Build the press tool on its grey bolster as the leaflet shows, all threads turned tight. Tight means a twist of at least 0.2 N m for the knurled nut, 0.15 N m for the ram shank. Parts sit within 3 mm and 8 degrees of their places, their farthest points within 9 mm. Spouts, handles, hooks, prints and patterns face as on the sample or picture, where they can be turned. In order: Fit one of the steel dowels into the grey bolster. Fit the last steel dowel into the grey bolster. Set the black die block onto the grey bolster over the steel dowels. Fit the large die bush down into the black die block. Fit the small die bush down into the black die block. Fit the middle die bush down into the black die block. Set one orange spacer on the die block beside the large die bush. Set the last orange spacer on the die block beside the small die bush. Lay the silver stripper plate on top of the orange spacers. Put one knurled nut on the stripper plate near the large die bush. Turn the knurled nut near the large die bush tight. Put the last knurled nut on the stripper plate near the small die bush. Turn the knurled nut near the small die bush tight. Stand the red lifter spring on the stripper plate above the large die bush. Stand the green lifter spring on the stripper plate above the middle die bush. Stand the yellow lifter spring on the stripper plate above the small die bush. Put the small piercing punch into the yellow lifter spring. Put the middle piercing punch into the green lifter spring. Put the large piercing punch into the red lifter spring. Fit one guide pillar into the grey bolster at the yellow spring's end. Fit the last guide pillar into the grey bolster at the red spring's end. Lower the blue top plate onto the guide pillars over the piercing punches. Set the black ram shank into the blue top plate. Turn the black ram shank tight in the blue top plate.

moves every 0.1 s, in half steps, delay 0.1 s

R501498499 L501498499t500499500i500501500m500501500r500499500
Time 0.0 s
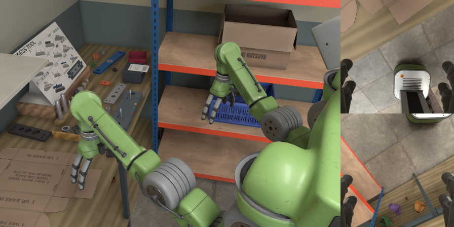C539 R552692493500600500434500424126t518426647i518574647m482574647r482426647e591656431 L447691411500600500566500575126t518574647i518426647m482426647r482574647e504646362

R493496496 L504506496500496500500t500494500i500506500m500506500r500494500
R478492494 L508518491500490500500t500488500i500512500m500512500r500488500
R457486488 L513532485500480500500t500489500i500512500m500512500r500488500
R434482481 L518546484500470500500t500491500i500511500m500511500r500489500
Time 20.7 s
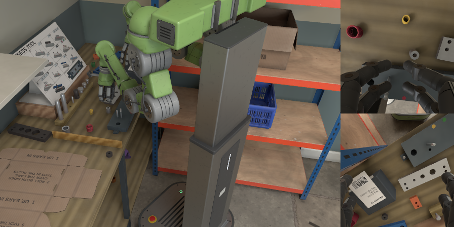C539 R455700617501600499436500423126t518426647i518574647m482574647r482426647e513661575 L423722553495600497518504598016t518516647i518484647m482484647r482516647e468676495

R493514551 L396494535501546496500
R498510531 L398494533503546497500
R500504514 L396494535503546497500
L398500536503544497500
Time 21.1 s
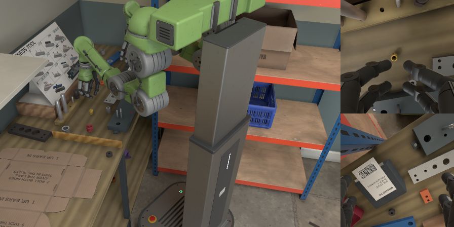C539 R454703628500600499436500423126t518426647i518574647m482574647r482426647e511660580 L400721561498600498550502587016t518516647i518484647m482484647r482516647e451668507

L410514531504540498500
L429530524503532500500
L461540513501518501500
L487538505
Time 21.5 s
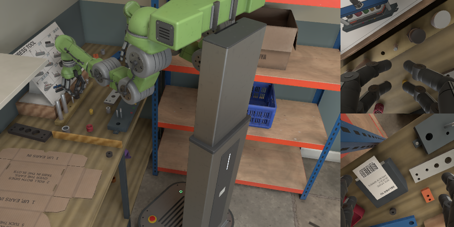C539 R453704628500600500436500423126t518426647i518574647m482574647r482426647e511661579 L382725567501600499571500571016t518516646i518484647m482484647r482516647e439661515

L503524500
hold
R501498499
L501500499
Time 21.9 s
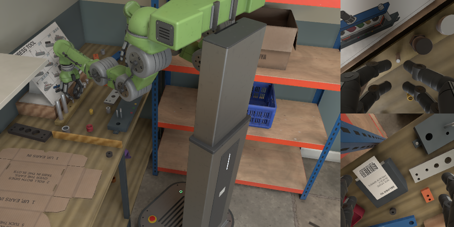C539 R454703628500600500436500423126t518426647i518574647m482574647r482426647e511661579 L382729567500600499571501570016t518516646i518484647m482484647r482516647e439663515

hold
hold
hold
hold
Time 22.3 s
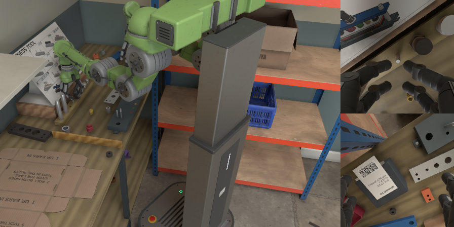C539 R453703628500600500436500423126t518426647i518574647m482574647r482426647e511661580 L381729567500600499571501570016t518516646i518484647m482484647r482516647e439663515

hold
hold
L501512499
L503524500
L504528498501502499500
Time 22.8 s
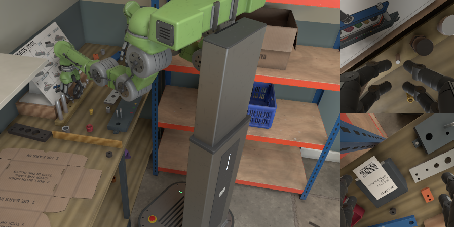C539 R453703628500600500436500423126t518426647i518574647m482574647r482426647e511661580 L382732567500600499571501570016t518516647i518484647m482484647r482516647e439664515

L503522497
L503512497
hold
L501498499
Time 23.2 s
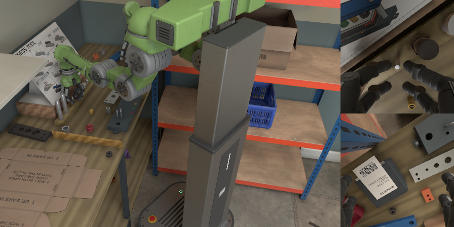C539 R453703628500600500436500423126t518426647i518574647m482574647r482426647e511661580 L382735567501600500572500569016t518516646i518484647m482484647r482516647e438665515

hold
Lt500497500i500503500m500503500r500497500
Lt500495500i500505500m500505500r500495500
L503500497i500505500m500505500r500495500
Lt500495500i500505500m500505500r500495500
Lt500495500i500505500m500505500r500495500
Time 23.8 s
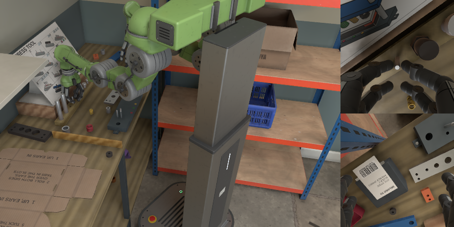C539 R453703628500600500436500423126t518426647i518574647m482574647r482426647e511661580 L382736567501600500572500569008t518511647i518488647m482488647r482512647e439666515

Lt500499500i500501500m500505500r500495500
Lt500501500m500506500r500494500
L501500499t500496498i500506497m500504498r500496498
Lt500491496i500512495m500509495r500491495
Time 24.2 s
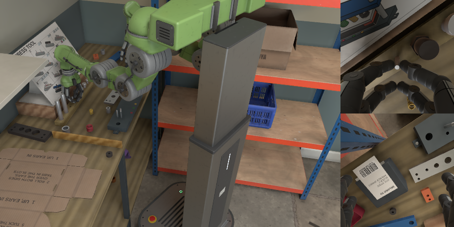C539 R453703628500600500436500423126t518426647i518574647m482574647r482426647e511661580 L382735567500600500572500569007t518511647i518489647m482493647r482507647e438666515

Lt500487495i500517493m500514492r500486492
Lt500487494i500518492m500514492r500486492
Lt500488495
hold
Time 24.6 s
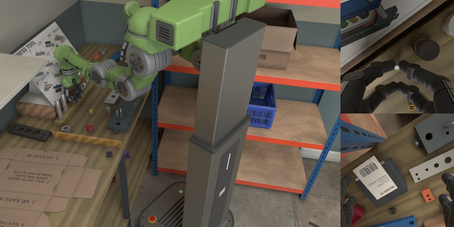C539 R453703628500600500436500423126t518426647i518574647m482574647r482426647e511661580 L382736567500600500572500569003t518509646i518490647m482495645r482505645e438666515

L503496497
L503486497
L501476499
L501470499
L503472497
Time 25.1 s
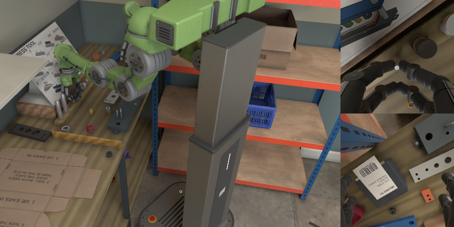C539 R453703628500600500436500423126t518426647i518574647m482574647r482426647e511661580 L382732567500600500572500569003t518509647i518490647m482495645r482505645e439664515

L501482499
L501492499
hold
hold
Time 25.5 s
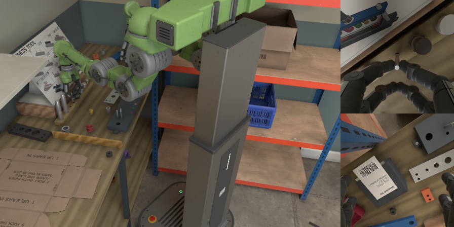C539 R453703628500600500436500423126t518426647i518574647m482574647r482426647e511661580 L382730567500600500572500569003t518509647i518490647m482495645r482505645e439663515

L518496501500492500500
L540492507500484500500
L568488512499476501500
L588484517499468501500
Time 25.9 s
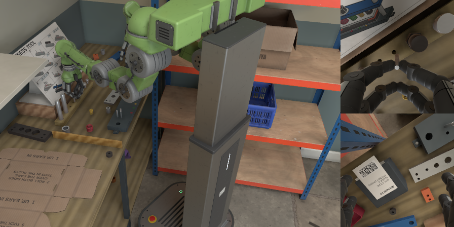C539 R453703628500600500436500423126t518426647i518574647m482574647r482426647e511660580 L387729569500600500566500575003t519509647i518490647m482495645r482505645e444666514

L604484521500460500500
L610484523501458499500
L611484522500458497500
L611482522499456499500
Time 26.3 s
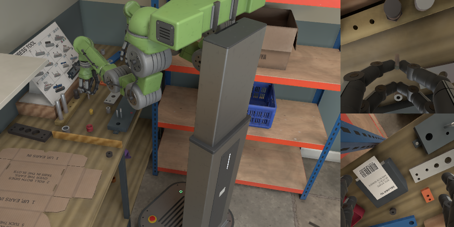C539 R454703628500600500436500423126t518426647i518574647m482574647r482426647e511660580 L409725573500600500542500591003t518509647i518490647m482495645r482505645e457672511

L610482523499456499500
L613484523499456499500
L613482523500458497500
L608486522500458497500
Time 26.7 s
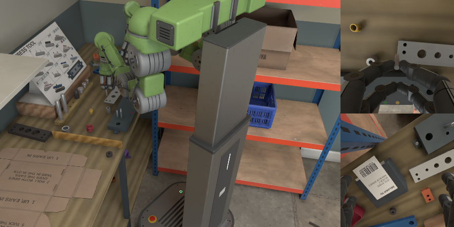C539 R453703628500600500436500423126t518426647i518574647m482574647r482426647e511660580 L429722578500600500515500599003t519509647i518490647m482495645r482505645e465674511

L593504518499464499500
L573526513499472499500
L543538507501484499500
L517536502501494499500
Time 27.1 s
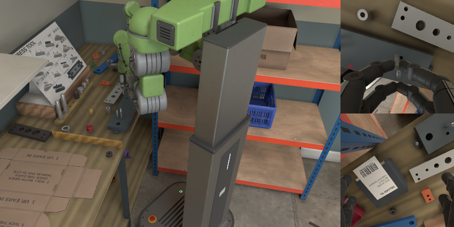C539 R454703628500600500436500423126t518426647i518574647m482574647r482426647e511661580 L450724582500600499487501599003t518509647i518490647m482495645r482505645e474679511

L501522499
hold
L500500497
hold
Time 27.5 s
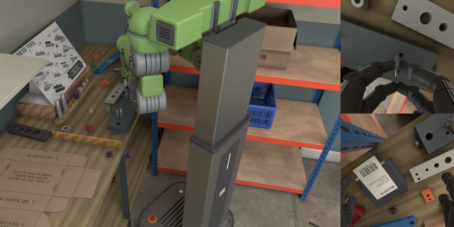C539 R453703628500600500436500423126t518426647i518574647m482574647r482426647e511661580 L451729583501600500486501599003t519509647i518490647m482495645r482505645e474680510

hold
hold
L500498497
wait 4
L500498497
hold
hold
hold
L502502507
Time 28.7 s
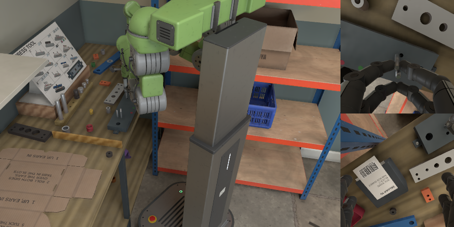C539 R453703628500600500436500423126t518426647i518574647m482574647r482426647e511661580 L451729582501600500486501599003t518509647i518490647m482495645r482505645e474680510

L503504514
hold
L501502501
L501502499
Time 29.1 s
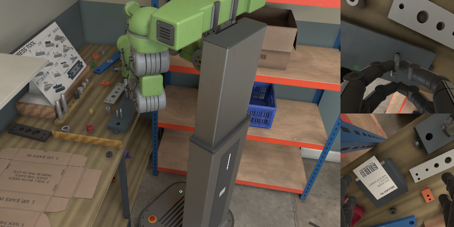C539 R453703628500600500436500423126t518426647i518574647m482574647r482426647e511661580 L451729585501600499486501599003t518509647i518490647m482495645r482505645e473680512

L500502497
L500504497
L500506497
L500506497
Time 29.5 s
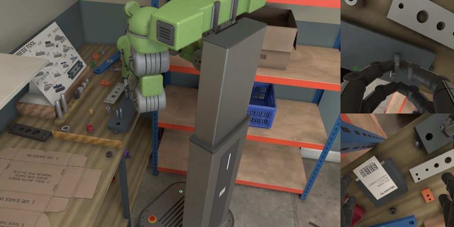C539 R453703628500600500436500423126t518426647i518574647m482574647r482426647e511661580 L451731585501600500486501599003t518509647i518490647m482495645r482505645e473681512

L501504499
hold
hold
hold
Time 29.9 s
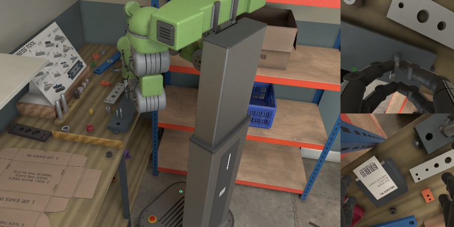C539 R453703628500600500436500423126t518426647i518574647m482574647r482426647e511661580 L451731585501600500486500599003t519509647i518490647m482495645r482505645e473681512

L500502497t500480489i500528484m500525485r500476485
Lt500470480i500541470m500537472r500463472
Lt500467477i500545466m500541467r500460467
hold
Li500545465
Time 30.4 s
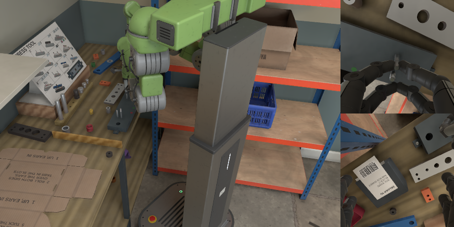C539 R453703628500600500436500423126t518426647i518574647m482574647r482426647e511661580 L451731585501600500486501599001t519507646i518490646m482496645r482505644e473681512

L501502496
L501506496
L500510497
L500512497
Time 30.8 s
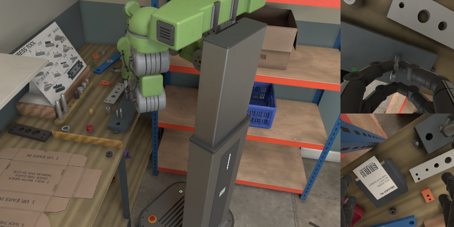C539 R453703628500600500436500423126t518426647i518574647m482574647r482426647e511660580 L451732585500600500486500599001t519507645i518490646m482496645r482505644e474681512

L501514496500500497500
hold
hold
hold
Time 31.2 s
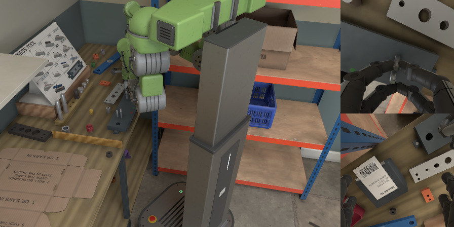C539 R454703628500600500436500423126t518426647i518574647m482574647r482426647e511661580 L451733585501600500486500599001t519507645i518490646m482496645r482505644e473682512

L500514497
L500522497t500469479
L500524497499500499500
L500524497
hold
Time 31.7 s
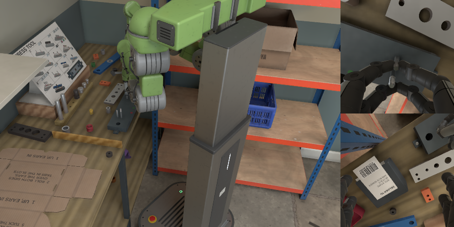C539 R454703628500600500436500423126t518426647i518574647m482574647r482426647e511661580 L451736585501600499486501599001t519507645i518490646m482496645r482505644e473683512

hold
hold
hold
L501500496t500474484i500540473m500534475r500465475
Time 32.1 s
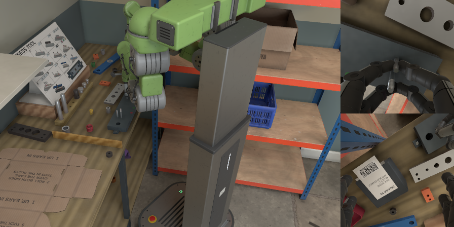C539 R453703628500600500436500423126t518426647i518574647m482574647r482426647e511661580 L451737585501600499486501599001t519507645i518490646m482496645r482505644e473683512

L501498496501500501500t500480489i500533481m500527483r500472483
Lt500486493i500524488m500519489r500480489
Lt500489495i500520491m500515492r500485492
Lt500491496i500517493m500512494r500488494
